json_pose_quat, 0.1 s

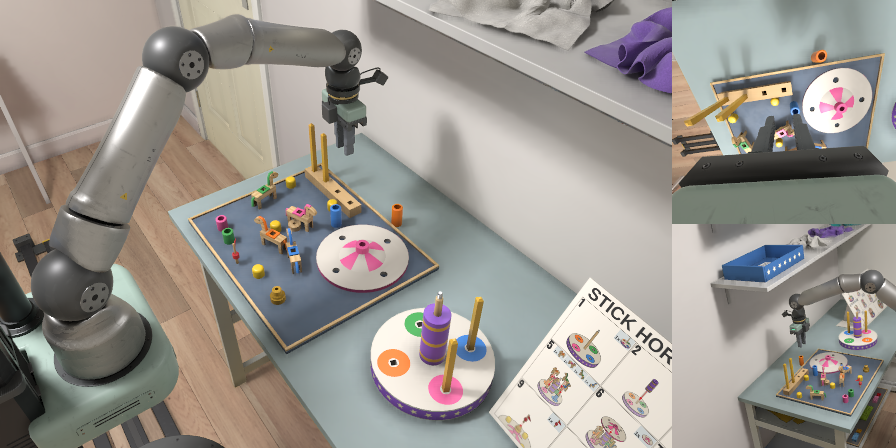R 652 143 983, 0 0 -100, -7 -100 0, 26. Camera 55 -749 1708, 40 63 -67, 83 -56 -3
{"arm": {"position": [0.652, 0.143, 0.983], "rotation": [0.000, 0.999, -0.036, 0.000], "gripper": 0.026}}

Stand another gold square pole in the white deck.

{"arm": {"position": [0.659, 0.204, 0.981], "rotation": [0.000, 1.000, -0.016, 0.000]}}
